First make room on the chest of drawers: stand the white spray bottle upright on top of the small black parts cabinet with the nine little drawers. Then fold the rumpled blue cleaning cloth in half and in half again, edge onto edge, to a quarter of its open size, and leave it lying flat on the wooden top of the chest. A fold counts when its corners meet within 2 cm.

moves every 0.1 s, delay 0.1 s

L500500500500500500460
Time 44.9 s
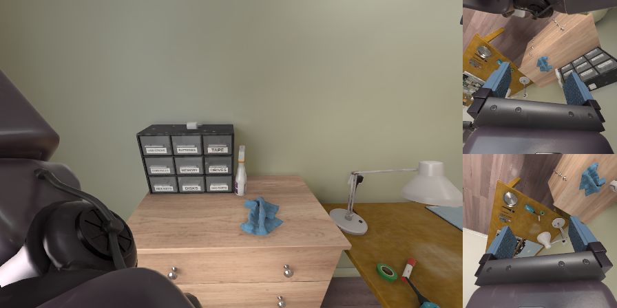C523 R570487295500600500434499575094e597465215 L480471294500600499433500574094e405469300

L501503503501499500460e500502506
L503508508503499499460e501506515
L506516518505497497500e499510522
L509525529508495496460e497514523
L511531537510494495473e495516522
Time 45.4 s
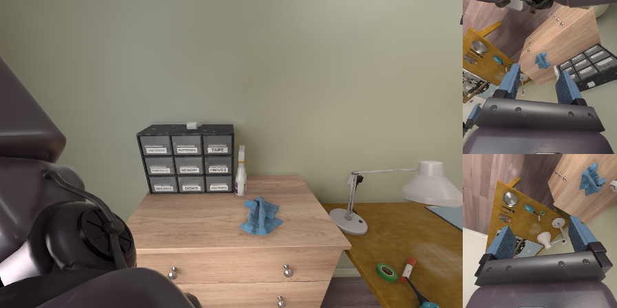C523 R570487295499600500434499575094e597465216 L482476299503600505431498572057e405472305

L512535539511493495500e493516518
L512535540512493494500e493516517
L512535540512493494500
L512535541512493494500
L513536541512492494500
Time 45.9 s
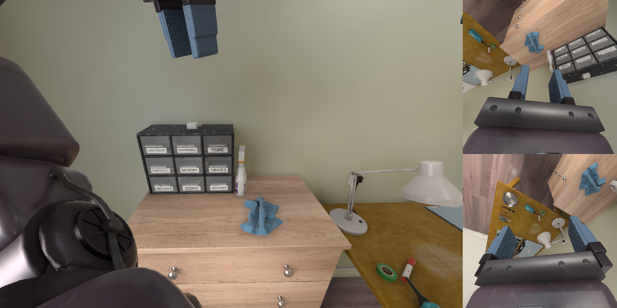C523 R570486295500600500434499575094e597465216 L488494319510596525422492562038e402480315

L513535541513492494500
L512535540513493494500
L512535540512493494500
L512535540512493494500
L512535541512493494500e504516517
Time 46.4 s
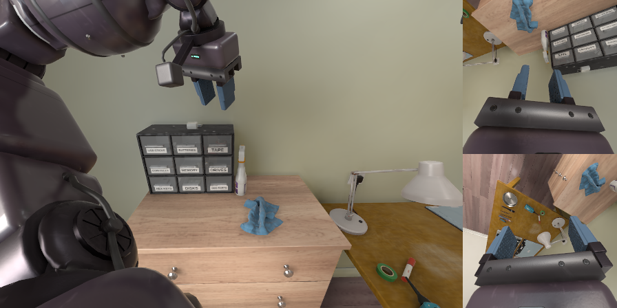C523 R570486295500600500434499575094e597465215 L493512340514588546414488549038e403490328

L512534540512493494500e504512513
L511533539512492494500e506509512
L510533539512492495500e508506510
L510532538511493495500e509495503
L510531536511493495500
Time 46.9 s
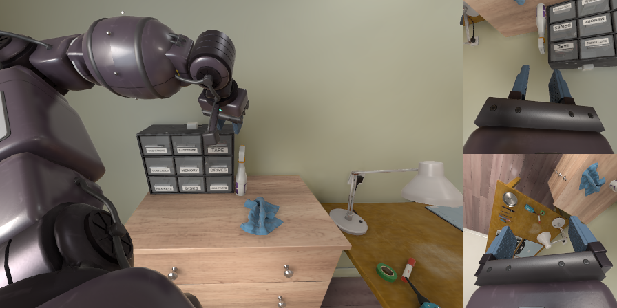C523 R570487295500600500434499575094e597465215 L499530361514574565407487534038e405496335

L509528534511493495500
L508527533510493495500
L508528535510494495500
L509529536510494495500
L509529535510494495500
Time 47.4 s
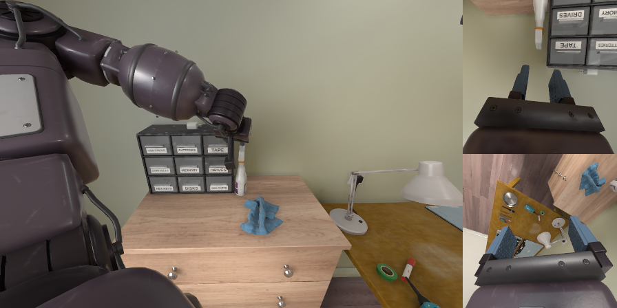C523 R570487295500600500434499575094e597465215 L503545378511560579403490522038e416486334

L509529535511493495500
L509530536511493495500
L509530537511493495500
L509530537511493494500
L509528534510494495500
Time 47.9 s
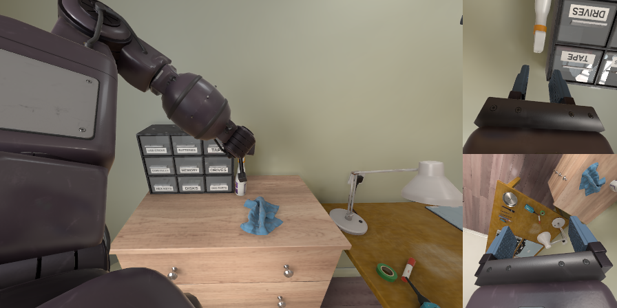C523 R570487295500600500434499575094e597465215 L508560396506544590400496509038e438483340

L507521526508496496500e526519516
L505513516505497498500e510518513
L501506508
L500501502
hold
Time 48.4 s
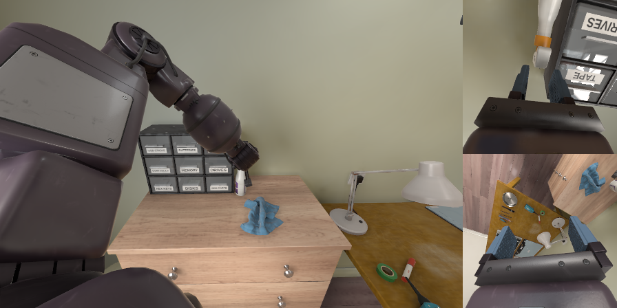C523 R570487295500600500434500575094e598465215 L511569406502535594400500503038e450490347

hold
L500501504
L500503507501500499500
L500505513
L501507517
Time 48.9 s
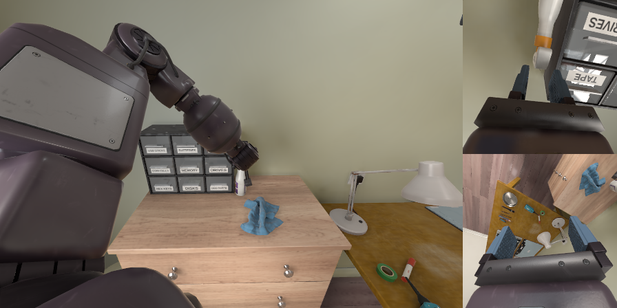C523 R570487295500600500434499575094e597465215 L511569407503534594400500503038e450491348

L501507518
L501507516
L500505514
L500505513
L500505512
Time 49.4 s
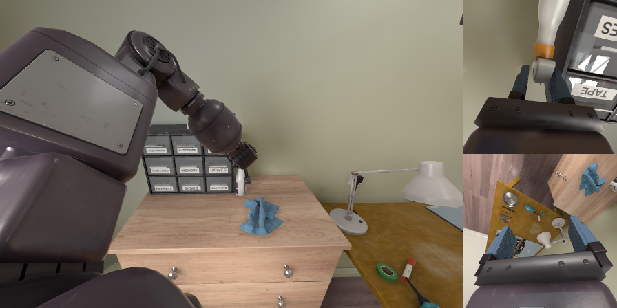C523 R570487295500600500434499575094e597465215 L511572416503534594400500503038e454493349

L500504512
L500504511
L500504512500501500462
hold
L500505512
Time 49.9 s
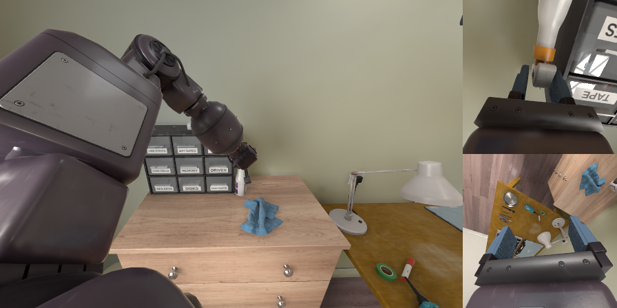C523 R570487295500600501434499575094e597465216 L511573418502532595400500501038e456495351

L502505512498502500500
hold
hold
hold
hold
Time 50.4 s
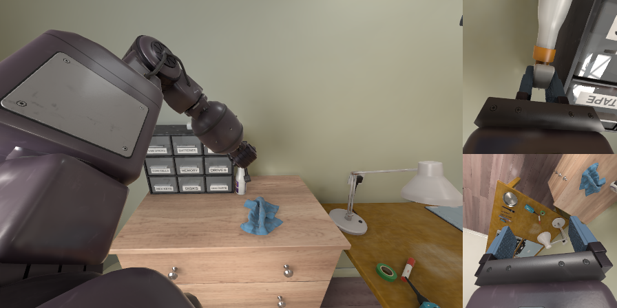C523 R570487295499600500434499575094e597465216 L511573421502532595400500502024e456495351

hold
hold
L500501501497501500500
L502495501
L506479501497500500500
L510461499e486486492
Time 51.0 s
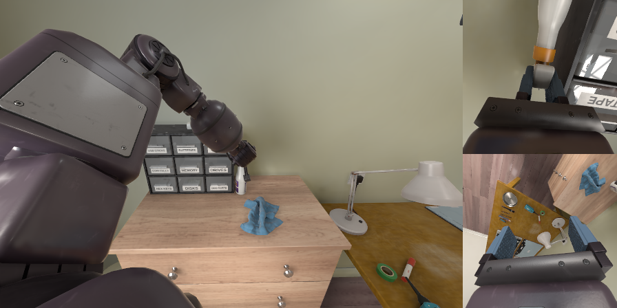C523 R570487295499600500434500575094e597465215 L512573421503534594400500503024e455494350

L510447499e475489493
L505445500e473492494
L503445503
L504446503
L505446501
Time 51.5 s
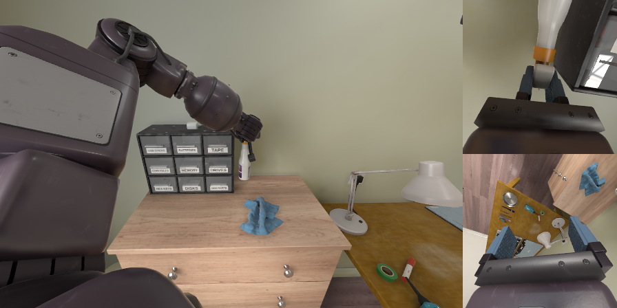C523 R570487295500600500434500575094e598465215 L515549421503537593400500503024e446488345

L504446501
L503446502e490491491
L503446502
L504446502
L505445501e499490492
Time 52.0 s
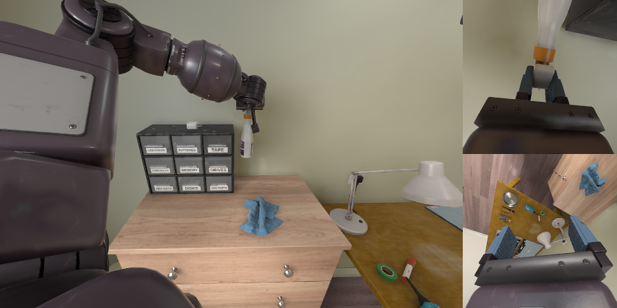C523 R570486295500600500434500575094e597465215 L517522422503537593400500503024e440482340

L503446501e497497497
L498448503e496499499
L485456508e488501498
L472464510e479504498
L459480511
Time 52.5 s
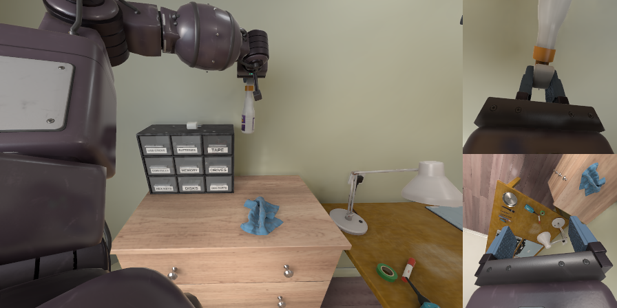C523 R570487295499600500434499575094e597465215 L516496424503536593400500503024e438480338

L452493512
L450502514
L452503513
L460504510
L468506508
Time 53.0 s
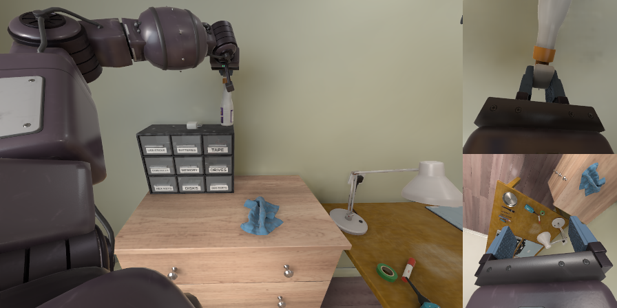C523 R570487295499600500434500575094e597465215 L493492430503536593400500503024e420489339

L481510505
L491514502
L498513500
L500508499
L500506499
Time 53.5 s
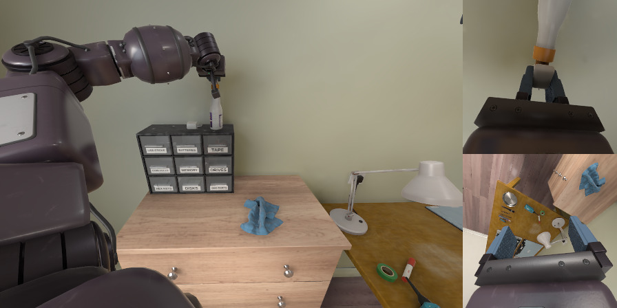C523 R570487295499600500434499575094e597465215 L483497433503535594400500503024e412498340

hold
hold
hold
L499506502
L499508502
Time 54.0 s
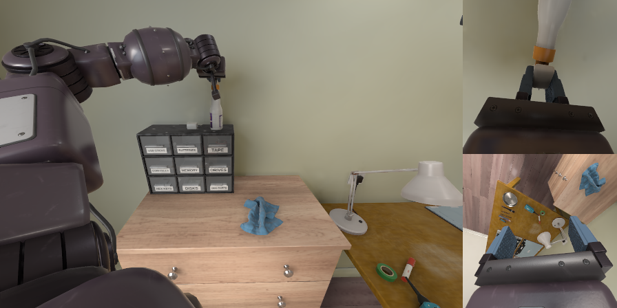C523 R570487295499600500434499575094e597465216 L483497432503533594400500503024e411499341

L499511502
L500500501500500500500
L500500503498500500500
hold
hold
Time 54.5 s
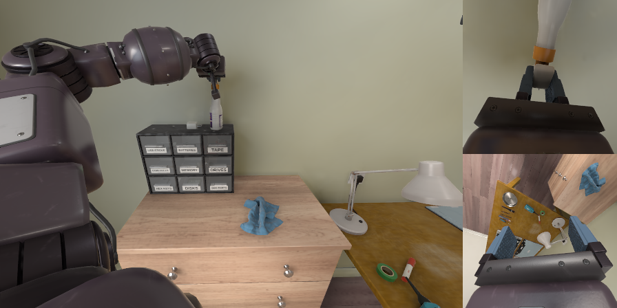C523 R570487295499600500434500575094e597465215 L483497432503534594400500503024e411499340

hold
hold
L500500501500500500500
L500500500
hold
hold
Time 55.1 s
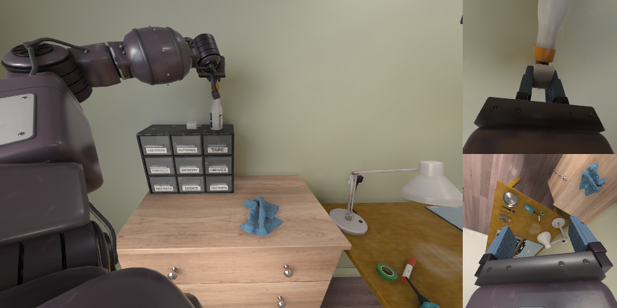C523 R570486295499600500434499575094e597465216 L483497433503534594400500503024e411499340

L500500500500500500531
hold
hold
hold
hold
hold
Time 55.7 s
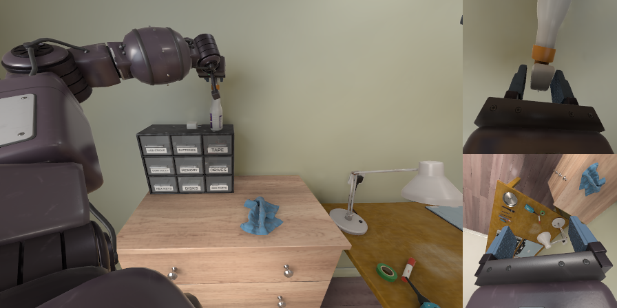C523 R570486295499600500434499575094e597465215 L483497432503534594400500503052e411499340

hold
L500500497499500500500
L499498492
L499494483499500500500
L499491474
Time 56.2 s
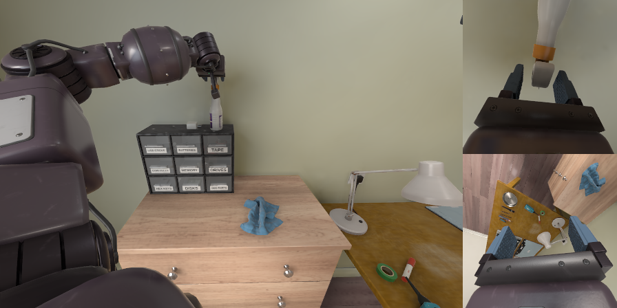C523 R570487295499600500434499575094e597465215 L483496430503535594400500503055e410499340

L499492476
hold
L500499498
hold
hold
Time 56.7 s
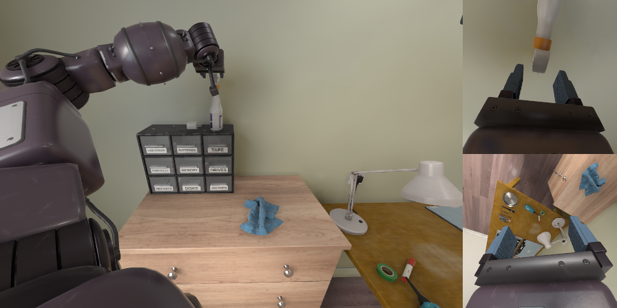C523 R570487295499600500434499575094e597465215 L482494423503535594400500503055e407503340

hold
hold
hold
hold
hold
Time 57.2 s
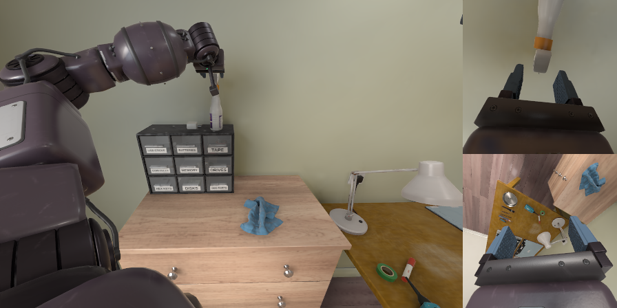C523 R570487295499600500434499575094e597465215 L482494423503535594400500503055e408503340

hold
hold
hold
hold
L500500493499500500500
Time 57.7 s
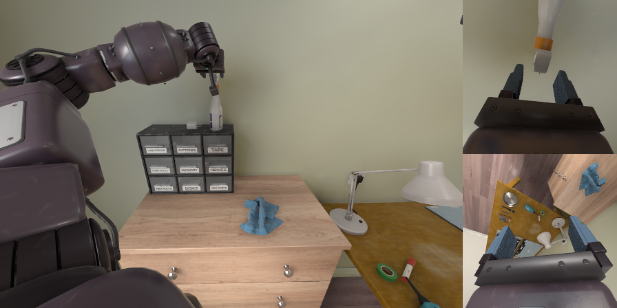C523 R570487295499600500434499575094e597465215 L482494423503535594400500503055e408503340

L500500483497500499500
L500502468495500499500
L500503460493500499500
L500502471
L500501488
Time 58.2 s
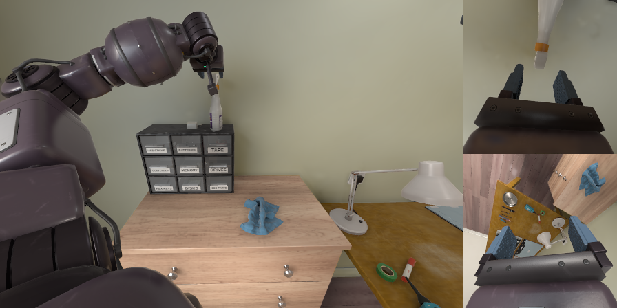C523 R570486295499600500434499575094e597465216 L482494410503542591400502503055e405507341

L501502499499499500500
L501501501499499500525
L499509490496499499500e499508503
L497523472491499498500e495522506
L496537463487499498500e492529506
